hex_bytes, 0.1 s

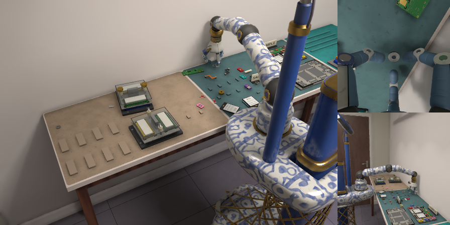R 226 1029 1654, 0 100 0, -23 0 97, 35, tips 0 -26 133, 22 13 132, -22 13 133. Base. Camera 1046, -2 64 77, 100 4 0

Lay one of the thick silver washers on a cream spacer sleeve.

7FE800845800800800C11800800800800800800800800800800800800
